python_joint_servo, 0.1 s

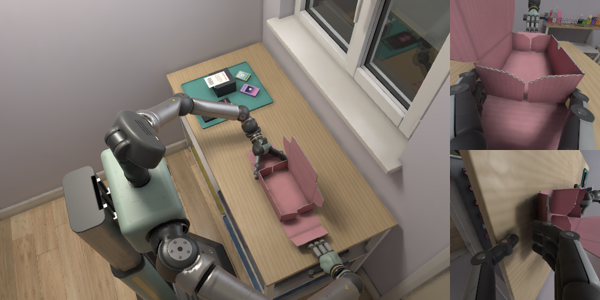R joints 72 56 -100 72 -44 45 25, 557 -281 790, 2 76 -65, 2 64 76, 22, tips 0 -20 145, 23 19 146, 0 19 147, -23 19 147. L joints 49 42 -71 65 -43 49 111, 572 118 791, 4 -96 -29, -100 -3 -4, 126, tips 0 84 140, 23 -79 143, 0 -78 145, -23 -77 144. Torso joints 701. Base. Camera 140 -598 2202, 16 53 -83, 92 -39 -7
right.servo_j([1.256, 0.985, -1.746, 1.248, -0.767, 0.788, 0.434])
right.gripper.move(0.022)
right.move_thumb(0.000, -0.020, 0.145)
right.move_index(0.023, 0.019, 0.146)
right.move_middle(0.000, 0.019, 0.147)
right.move_ring(-0.023, 0.019, 0.147)
left.servo_j([0.853, 0.732, -1.248, 1.134, -0.749, 0.849, 1.930])
left.gripper.move(0.126)
left.move_thumb(0.000, 0.084, 0.140)
left.move_index(0.023, -0.079, 0.143)
left.move_middle(0.000, -0.078, 0.145)
left.move_ring(-0.023, -0.077, 0.144)
torso.move(0.701)
base.move(0.000, 0.000, 0.000)

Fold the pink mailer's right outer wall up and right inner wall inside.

right.servo_j([1.255, 0.985, -1.741, 1.257, -0.767, 0.779, 0.442])
right.gripper.move(0.023)
right.move_thumb(0.000, -0.022, 0.145)
right.move_index(0.023, 0.020, 0.146)
right.move_middle(0.000, 0.021, 0.147)
right.move_ring(-0.023, 0.021, 0.147)
left.servo_j([0.853, 0.733, -1.248, 1.134, -0.748, 0.848, 1.929])
left.move_thumb(0.000, 0.063, 0.148)
left.move_index(0.023, -0.072, 0.146)
left.move_middle(0.000, -0.055, 0.152)
left.move_ring(-0.023, -0.073, 0.146)
